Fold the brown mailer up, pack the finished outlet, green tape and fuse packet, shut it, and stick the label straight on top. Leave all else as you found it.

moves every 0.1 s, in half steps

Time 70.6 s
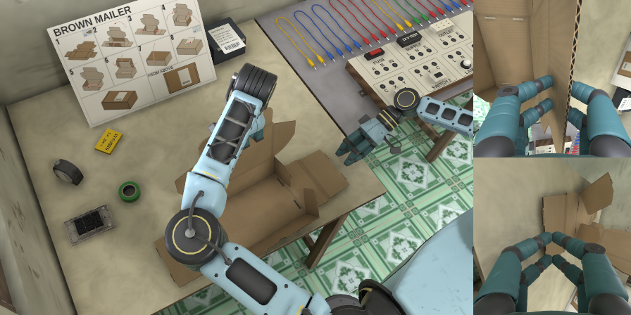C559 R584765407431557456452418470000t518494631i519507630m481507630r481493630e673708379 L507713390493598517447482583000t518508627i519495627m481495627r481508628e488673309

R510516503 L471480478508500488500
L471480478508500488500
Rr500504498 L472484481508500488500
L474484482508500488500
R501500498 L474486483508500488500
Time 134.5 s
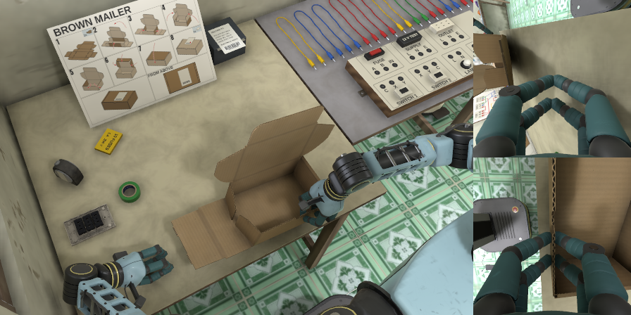C559 R554757360477597499454490588000t518494630i519507631m481507631r481494630e639713384 L463766331571557540450582471000t519507628i519497628m481495628r481505627e482699272

L510498503t500496498i500507496m500508496r500493496
L527500513t500503501i500497501m500498501r500503501
L547500523t500503501m500497501
L560496529t500502501r500502501
R503500499 L562486530t500500501
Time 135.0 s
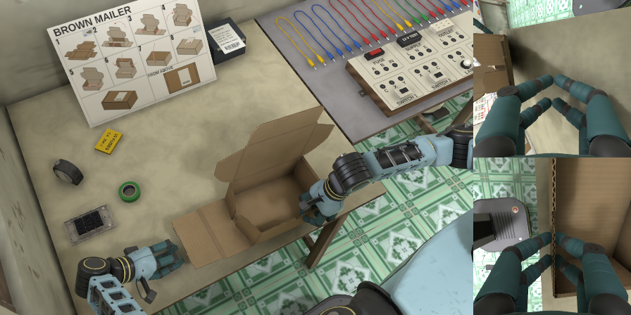C559 R554757360477597499454490588000t518494630i519507631m481507631r481494630e639713384 L470767335571558540450582471000t519510630i519494628m481492629r481508629e482699268

R499504497501500496500e484494503 L555468526t500501501i500497501m500497501r500503501
R495508496505500491500 L544456520t500501501i500496502m500496502r500505502
R492514493507500485500 L533454515499502502500t500499501i500497502r500503502
R490516493509500484500 L527460513t500506501i500490502m500491502r500507502
R490518493510500482500 L524464512499500504500
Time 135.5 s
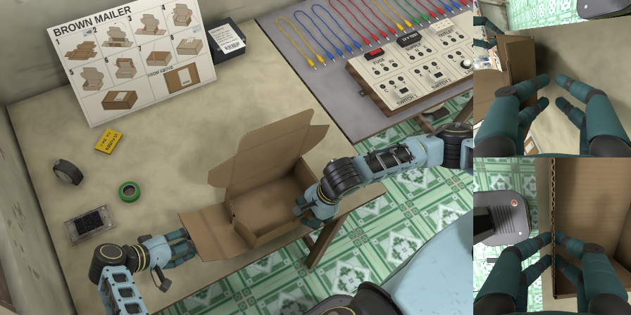C559 R552759359486599504453490588000t518494630i519507631m481506631r481494630e633712384 L478759339571559539449581471009t519513631i519488631m481486631r481514631e480695261

R490518493509500484500 L524468512499500504500t500510500i500487501m500488501r500509500e494478486
R491518495509500486500 L526470512498500506500t500506500i500489501m500490501e493476487
R495516496505500489500 L527472513m500492500r500504500
L529474513496500505500i500494500m500498500
R498512499501500498500 L527474515t500505500i500490500m500495500r500505500
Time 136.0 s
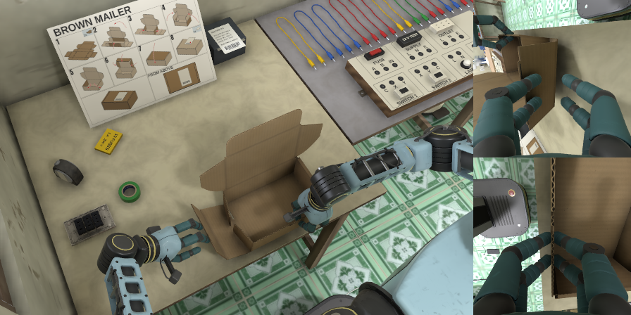C559 R551760358495599509452490587000t518494630i519506631m481506630r481494630e625711382 L483753341568562539446578469026t519521631i519478631m481477631r481521631e479690258

L526474517496500505500i500490500
Rt500522486m500467476 L529476515m500496500
L527480515m500500499r500501500
L525482514499500502500t500505500i500489500m500496500r500505500
L525484514i500489500r500505500
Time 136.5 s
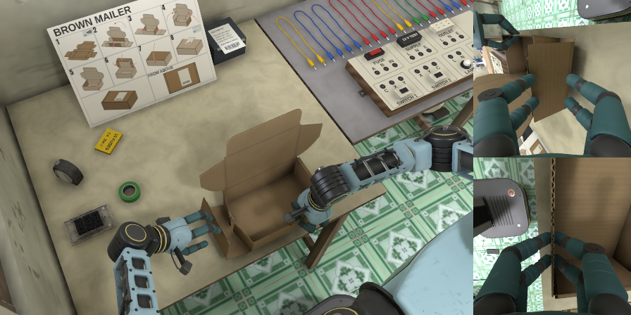C559 R551760358494599509452489587000t518494630i519506630m481506630r481494630e625711382 L488749344567564538444576468042t519528631i519469631m481472631r481527631e479688257

L527486515
L531488516i500499500
L534490519500500500500t500506500i500500501m500494500r500507500
L538492520499500502500t500507499i500501500r500508500
L541496523r500507500
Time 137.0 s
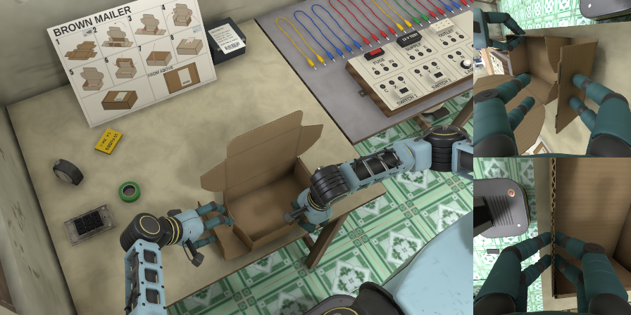C559 R551760358494599509452489587000t518494630i519506630m481506630r481494630e625711382 L495747348566565537443576468055t519536631i519464631m481466631r481535631e478688257

L543500522499500502500t500503500i500501500r500505500
L542506521499500502500t500507500i500495500m500494500r500508500
L540508521497500501500t500507500r500508500
L538512520t500506500i500496500
L534516519
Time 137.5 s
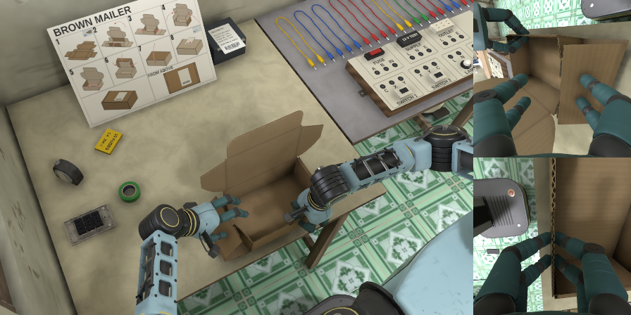C559 R551760358494599509452489587000t518494630i519506630m481506630r481494630e625711382 L503748352565567536442574467068t519545631i519460631m481460631r481545631e479690260

L531520516500500500500t500505500i500495500m500494500r500504500
L527524515i500495500
L524530512499500502500m500496500r500501500
L523536513499500504500t500500501r500499500e502512520
L518534510498500506500t500498501r500498500
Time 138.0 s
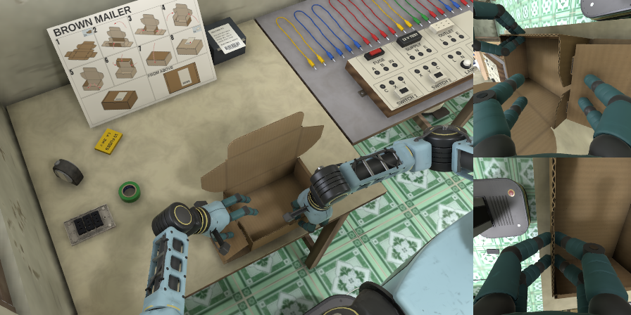C559 R551760358494599509452489587000t518494630i519506630m481506630r481494630e625711382 L508754355564568535440573466078t519550631i519456631m481455631r481547631e479693263

L513524506t500497501
Lt500496500
Lt500496500
hold
Lt500498500
hold
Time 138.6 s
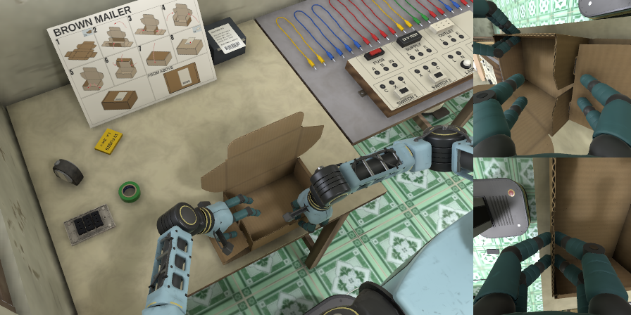C559 R551760358494599509452489587000t518494630i519506630m481506630r481494630e625712382 L509756356563569535439572466073t519545631i519456631m481455631r481545631e479694264

hold
hold
L498502499t500501500
hold
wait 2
L513494512499498502500t500499500i500502500m500501500r500498500
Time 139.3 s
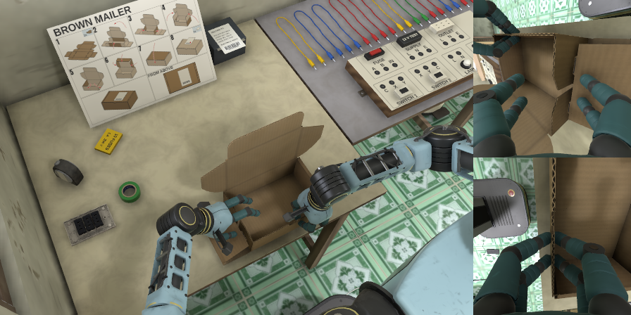C559 R551760358494599509452489587000t518494630i519506630m481506630r481494630e625712382 L509756356563569535440572466073t519544631i519456631m481455631r481545631e479694264

L524486524499496504500t500493500i500511500m500510500r500489500
L533484535498494506500t500484499i500523498m500523498r500476498
L532486539498492506500t500476497i500535493m500535493r500465493
L527488542499492504500t500501500i500497500m500498500r500503500
L518494531499494502500t500510501r500515501
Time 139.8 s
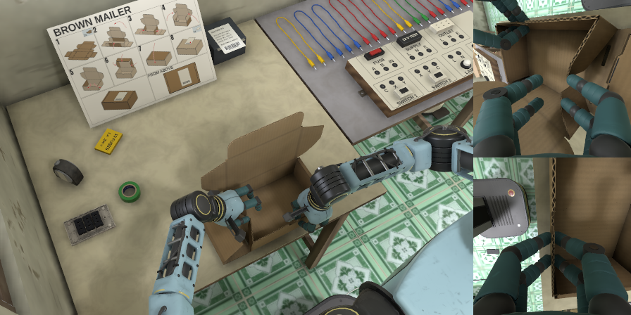C559 R551760358494599509452489587000t518494630i519506630m481506630r481494630e625712382 L514754363559572537439569462038t519531630i519476630m481475630r481525630e479694268

Lt500515501r500523502
L503500505500498500500t500506501r500516501
Lt500501500r500510500
Lt500498500
R500500500 L500500500r500502500
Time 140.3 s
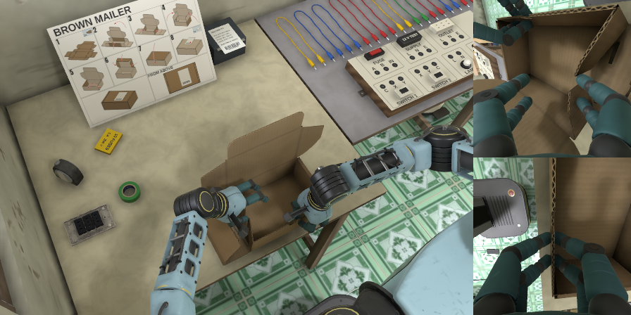C559 R551760358494599509452489587000t518494630i519506630m481506630r481494630e625712382 L515753365558572537439569461060t519539631i519463631m481463631r481545631e480694270

Lr500499500
Lr500498500
Lr500496500
Lr500495500
Lr500495500
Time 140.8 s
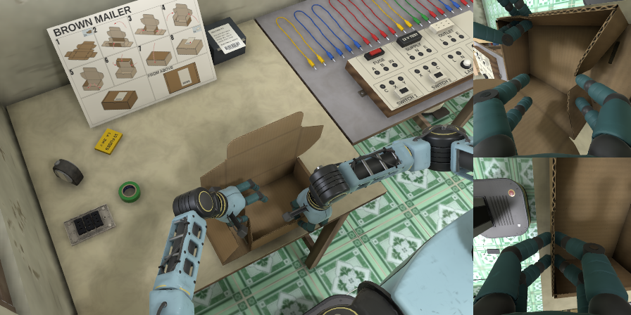C559 R551760358495599509452490587000t518494630i519506631m481506631r481494630e625712382 L515753365558572537439569461060t519539631i519463631m481463631r481542631e480694270

R501506498 L508500502t500499500r500495500
R501512496502500501500 L512498508500498500500t500497500i500502500m500502500r500499500
L517500520499496502500t500495500i500504500m500504500
R501512496 L515502532497492501500t500499500i500502500m500502500r500497500
L510504541497490503500t500496499i500508499m500508499r500490499
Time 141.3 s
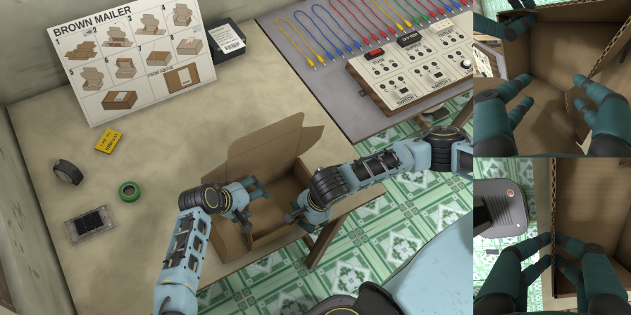C559 R551760358494599510452489587000t518494630i519506630m481506631r481494630e624712381 L517754368557573538439568459054t519535631i519465631m481465631r481540631e480695272

L507506544497490503500
R501512498 L504502535t500494500i500509499m500509499r500489500
Lt500500501i500498501m500497501r500498501
Lm500495501r500500501
L499500502i500495501
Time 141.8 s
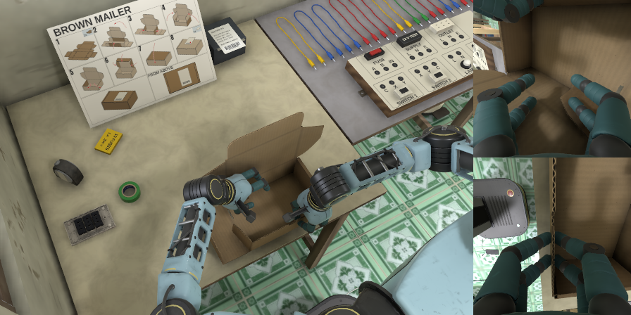C559 R551760358494599510452489587000t518494630i519506630m481506631r481494630e624712381 L517754374554574539440567456047t519533631i519469631m481468631r481532631e481696278

hold
hold
R500500500500500500500 Lr500501500
hold
hold
hold
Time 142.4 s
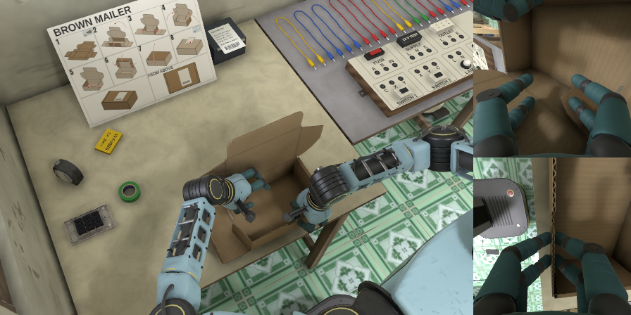C559 R550760358494599510452489587000t518494630i519506631m481506631r481494630e624712381 L517754374554574539440567456049t519533631i519467631m481467631r481533631e481696278

hold
R503506497 L503498499
R504512495498498499500
R504514495
hold
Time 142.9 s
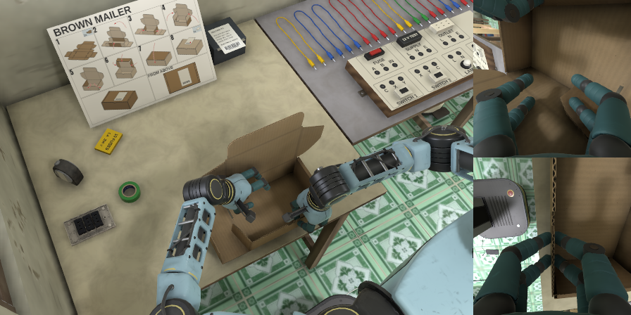C559 R550760358494599509452489587000t518494630i519507631m481506631r481494630e624712381 L517754374554574539440567456049t519533631i519467631m481467631r481533631e481696277

L500500500
hold
hold
L500486481499504504500t500497499i500504499m500504499r500496499
L497472461496506507500t500490498i500515497m500515497r500485497
L495462444494510513500t500483496i500526493m500526493r500474493
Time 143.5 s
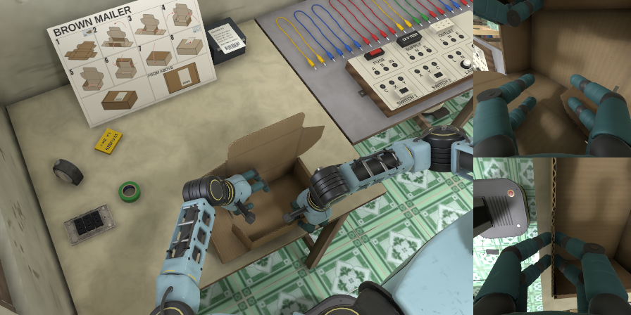C559 R550760358494599509452489587000t518494630i519507631m481506630r481494630e624712381 L517752371553575538438566456041t519529630i519472630m481471631r481529630e480695276

L491462434491512516500t500482495i500527491m500527491r500473491
L482474429488512519500t500483495i500524491m500524491r500476491
L475488425485512522500t500507503i500487505m500487505r500512505
L469498423483510526500t500512505i500480508r500518507
L469504425482510526500
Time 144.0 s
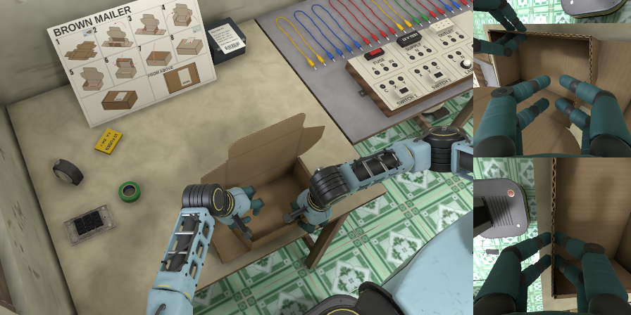C559 R551760358494599509452489587000t518494630i519507631m481506630r481494630e624712381 L513748357544585528427552457018t519520630i519485629m481484629r481516629e477688267

L472514435484508524500
L478526449486506519500
L489540469492504512500
L500548487497504501500
L518538508505502489500
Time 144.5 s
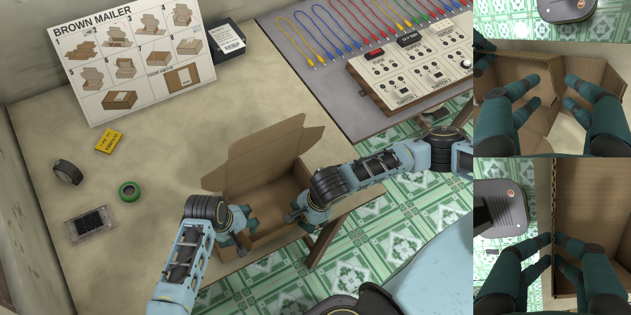C559 R551760358494599509452489587000t518494630i519507631m481506630r481494630e624712381 L508754347535592520419540456031t519524631i519476631m481476631r481524631e477687262

L535522523512500474500
L538508533516500467500
L535500536520500464500
L536496532520500462500
L540496525522500463500e506518500
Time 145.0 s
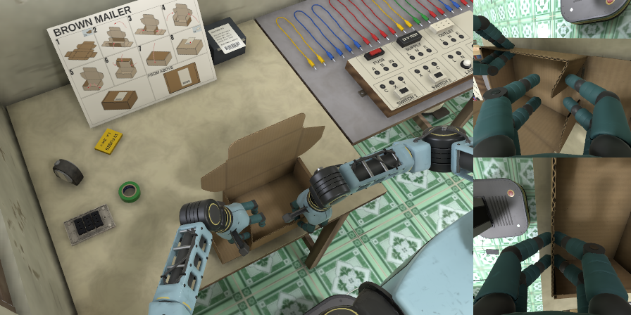C559 R550760358494599509452489587000t518494630i519507631m481506630r481494630e624712381 L516756353554580528430561462032t519525631i519476631m481476631r481524631e479692264

L546496508518498468500
L546498493514498475500
L535498490509498484500
hold
Lt500499500
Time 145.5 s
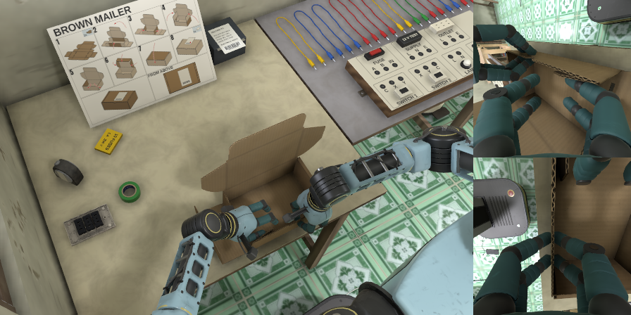C559 R551760358494599509452489587000t518494630i519507631m481506630r481494630e624712381 L524755353566566536442575468032t519525631i519476631m481476631r481524631e480694262

hold
hold
hold
hold
L504500499
hold
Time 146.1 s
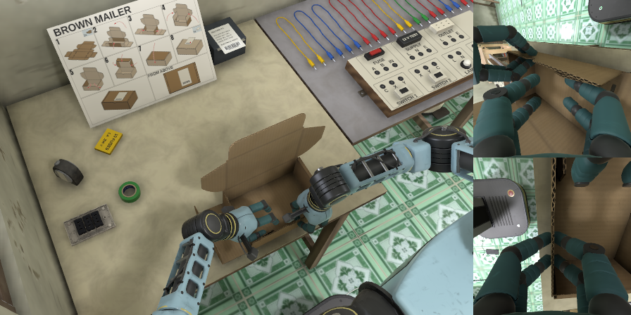C559 R551760358494599509452489587000t518494630i519507631m481506630r481494630e624712381 L524756353566566536442575469031t518524631i519476631m481476631r481524631e480694262

hold
hold
L496478505501500498500t500504500i500495500m500495500r500504500
L491456510t500505500
L481444513503500497500t500505500r500504500
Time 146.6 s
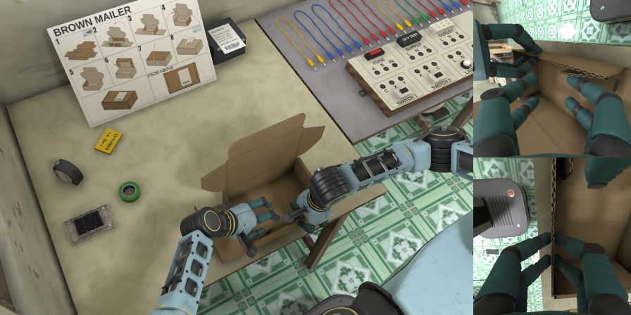C559 R551760358494599509452489587000t518494630i519507631m481506630r481494630e624712381 L523751354566565537443576469039t518528631i519473631m481472631r481527631e479693262

L476446509504502495500t500507500i500495500m500495500r500506500
L469454505504500493500t500508500i500494500m500494500r500506500
L465464499502500492500t500507500
L459472496502500492500t500501500
L458478493504500493500t500503500i500493500m500494500r500507500
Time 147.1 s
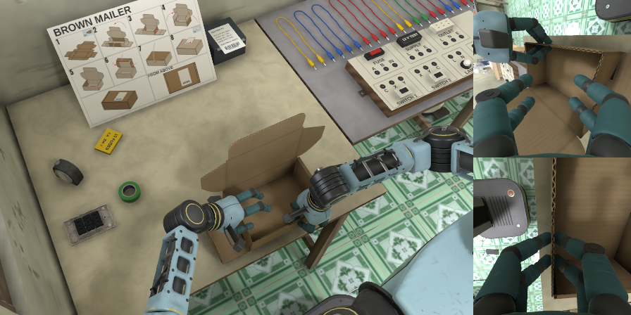C559 R550760358494599509452489587000t518494630i519507631m481506630r481494630e624712381 L516743355569561538446579471053t518536631i519467631m481466631r481533631e479690260

L456482493505500491500i500494500r500506500
L457482491505500491500
L456484493505500491500
L457484491504500493500t500506500i500494500m500494500r500506500
L457484491504500493500m500494500
